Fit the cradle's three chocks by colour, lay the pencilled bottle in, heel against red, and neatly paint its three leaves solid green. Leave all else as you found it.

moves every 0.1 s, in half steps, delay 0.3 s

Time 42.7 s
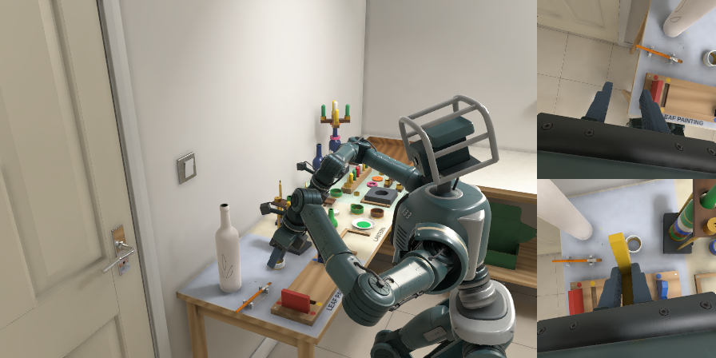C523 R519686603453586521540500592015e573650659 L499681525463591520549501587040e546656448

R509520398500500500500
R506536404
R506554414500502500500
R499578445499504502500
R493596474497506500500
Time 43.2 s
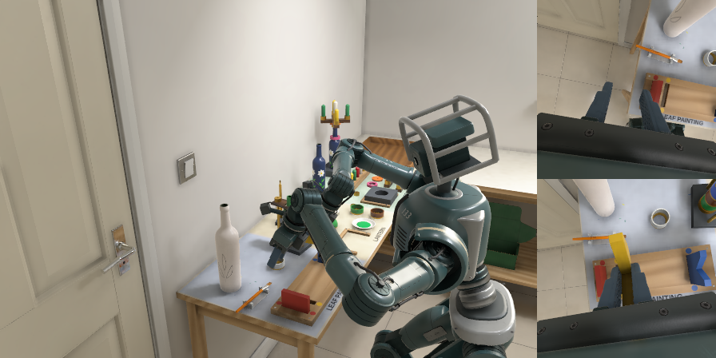C523 R522690574453586521542500591015e562645635 L499681526463591520549501587040e546656448

R489600501498506499500
R490600515500504500500
R492592516499504502500
R493580515e494552508
R495562509500502500500e495548503
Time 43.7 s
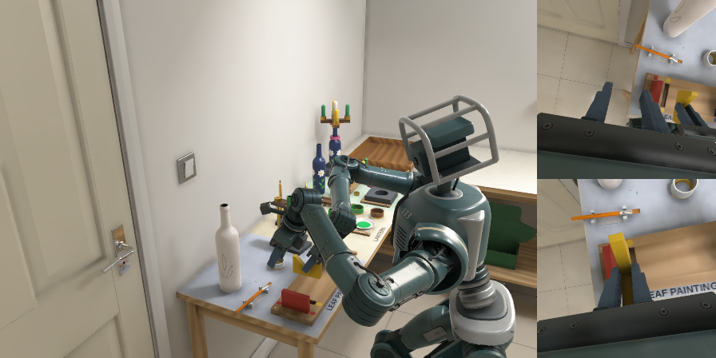C523 R521712561455586523546500589015e557655621 L499681526463591520549501587040e546656448

R497546503e497532500
R500524500
hold
hold
hold
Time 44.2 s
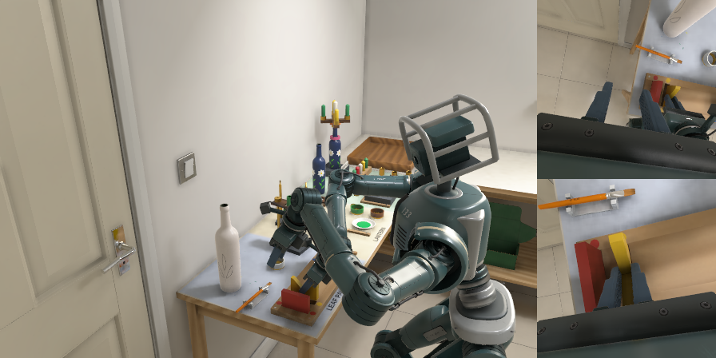C523 R519732564455586524548500588015e555668622 L499681526462591520549501587040e546656448

R495496503
R489492504498500499500
R492494504
hold
hold
